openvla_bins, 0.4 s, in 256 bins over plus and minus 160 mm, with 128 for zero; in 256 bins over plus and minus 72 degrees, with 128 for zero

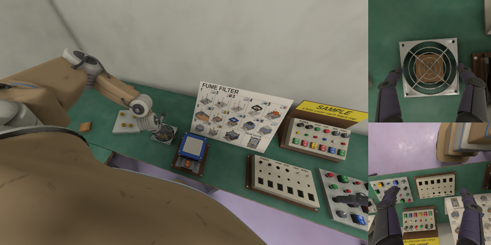R 441 208 266, 0 57 82, -88 -39 27, 126, tips 0 -74 146, 0 74 147. L -117 62 719, 13 28 95, 93 30 -21, 114, tips 0 66 147, 0 -65 148. Base. Head 28 55. Camera 650, 0 -57 -82

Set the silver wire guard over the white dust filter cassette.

128 128 128 128 128 128 255 128 128 128 128 128 128 132 117 108 128 128 128 199 128 128 128 128 128 128 128 128 128 128 128
